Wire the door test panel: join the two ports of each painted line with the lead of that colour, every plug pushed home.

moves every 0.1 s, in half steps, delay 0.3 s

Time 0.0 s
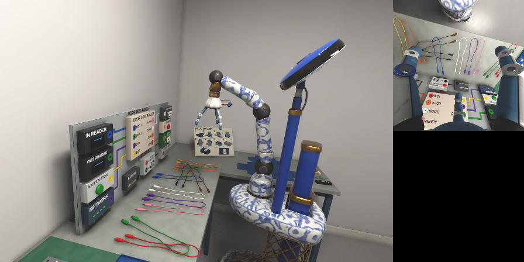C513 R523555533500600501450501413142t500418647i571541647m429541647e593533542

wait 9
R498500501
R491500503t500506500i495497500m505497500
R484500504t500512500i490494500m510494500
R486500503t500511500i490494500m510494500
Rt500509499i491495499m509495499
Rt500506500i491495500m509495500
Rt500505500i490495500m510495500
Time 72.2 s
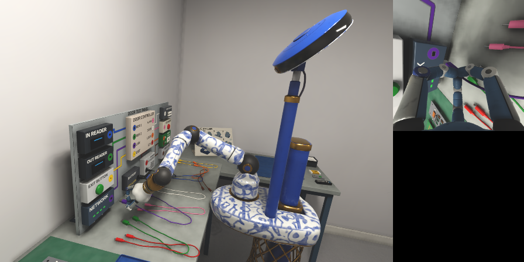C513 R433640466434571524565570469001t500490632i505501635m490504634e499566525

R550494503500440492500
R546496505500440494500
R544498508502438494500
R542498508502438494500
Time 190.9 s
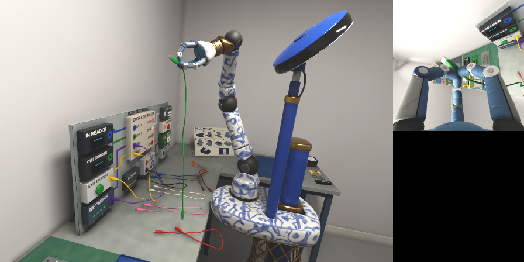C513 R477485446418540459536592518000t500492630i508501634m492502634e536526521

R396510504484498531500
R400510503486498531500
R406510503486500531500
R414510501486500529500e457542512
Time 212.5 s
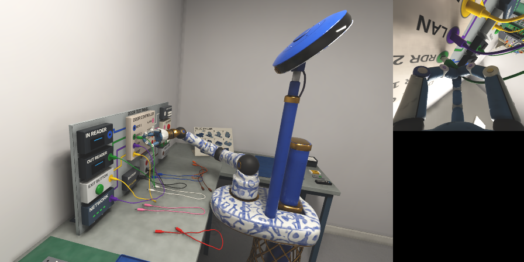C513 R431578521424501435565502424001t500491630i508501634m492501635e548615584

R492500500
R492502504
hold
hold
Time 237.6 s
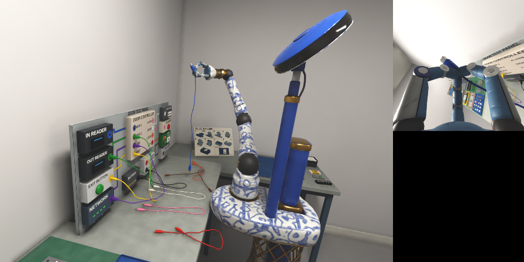C513 R493484576411500455500600500000t500492630i508501634m492502634e578555576

R479504445498490502500
R470504426498488504500
R465504412498486504500e490514507
R461506404496484504500e488512505
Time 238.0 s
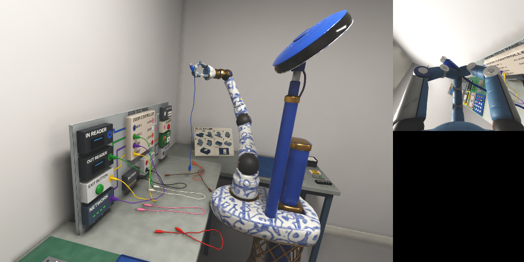C513 R491484570412499452499600500000t500492630i508501634m492502634e578557577

R460506400496484506500e478510507
R460506400496484506500
R458506400496484504500
R458504400496484504500
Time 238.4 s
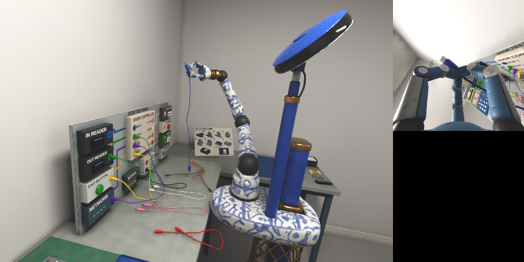C513 R484485553417496444496600498000t500492630i508501634m492502634e576559578

R458504400496484504500
R460504400496484504500
R458504400496484504500e451492487
R458504400496484504500
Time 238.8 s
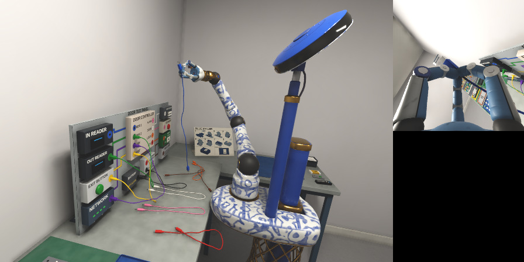C513 R475487528425491434493600494000t500492630i508501634m492502634e566559579

R458504400494486504500
R458504400494486504500
R458506398494484504500
R458506400496484504500e432492468
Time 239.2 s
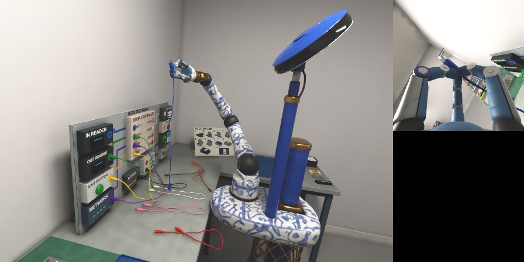C513 R466488506434487426491599490000t500492630i508501634m492502634e554558575

R459504402496486504500
R463504406494486504500
R463506410494486502500
R465508416496488502500
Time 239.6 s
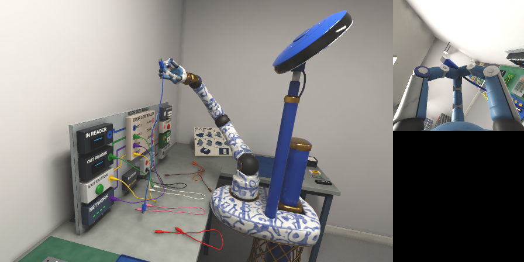C513 R457489484444482419490598486000t500492630i508501634m492502634e539556568

R470508420496490502500
R474506425496490502500
R476508431496490502500
R483514437496490502500
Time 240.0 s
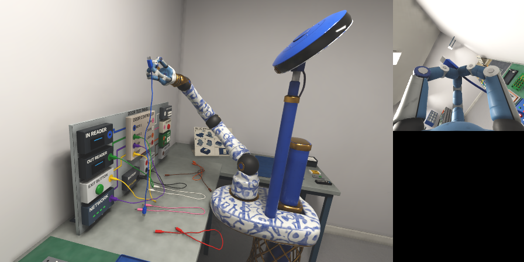C513 R450490465453478415489598481000t500492630i508501634m492502634e524557558

R491520448496492502500e473512477
R511524485498494500500e496514508
R531526520
R538526540
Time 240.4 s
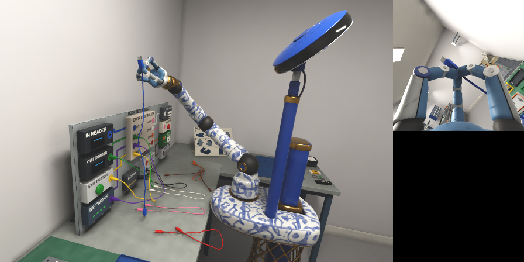C513 R446492450460475412489597478000t500492630i508501634m492502634e514560550

R540526542
R540526542500498500500e522538545
R543528546
R545530550
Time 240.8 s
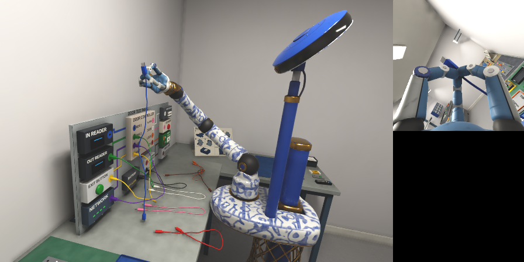C513 R452498454461475411490597477000t500492630i508501634m492502634e520564560

R549530551
R553534553
R555536557502500500500
R559538561508508498500
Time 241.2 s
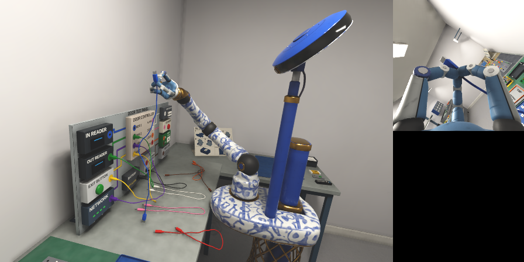C513 R461504464461474411490597476000t500492630i508501634m492502634e527573570

R564538565514518493500
R572538568521528489500
R576540572527536482500e691446520
R578544574531540476500e702444495
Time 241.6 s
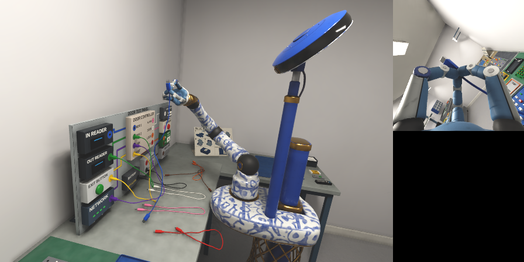C513 R473513477457478413490598480000t500492630i508501634m492502634e546577581

R574552574531544474500e693456469
R552568571529544472500e685452440
R522582567526546469500e671426398
R477586553522546467500e605412398
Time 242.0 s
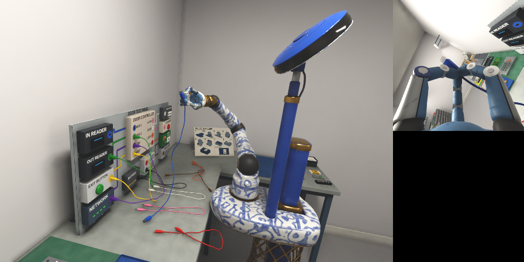C513 R489524493432502427501600501000t500492630i508501634m492502634e588567581

R438586541518546463500e522408419
R408578533516546461500e462398432
R397566526514548461500e428386424
R391556520510548461500e401384413
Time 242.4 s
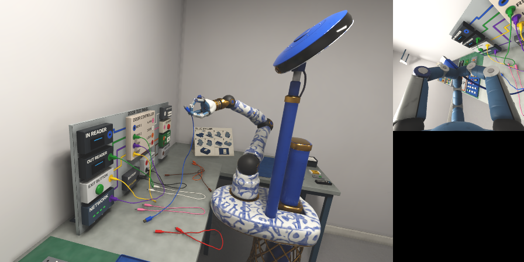C513 R489542507415530456527595513000t500492630i508501634m492502634e611551562

R387550520508548462500e379396405
R385542520504546464500e366416399
R389534516500542466500e365434381
R409520513501532476500
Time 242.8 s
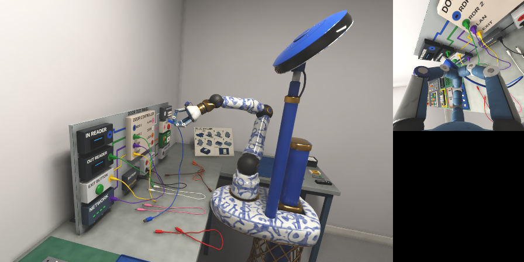C513 R467558514419558489558581506000t500492630i508501634m492502634e590527545

R430506510501522486500e417478418
R445498511500514492500e430496466
R448500509500510494500e432510506
R454504507500506496500e443518527
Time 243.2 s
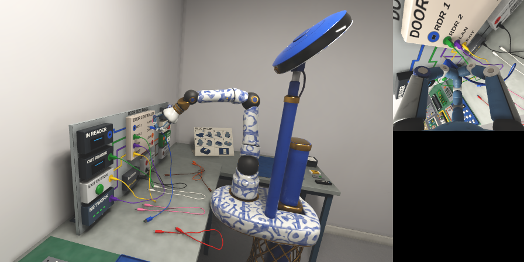C513 R446566518434575509574566488000t500492630i508501634m492502634e566518524

R466504504e459516524
R482500503e481508511
Re494502502
R498498500502500502500
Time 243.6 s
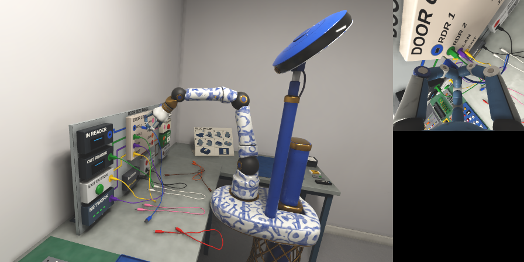C513 R436566520439578512576562483000t500492630i508501634m492502634e554521528

R500500500
hold
hold
hold
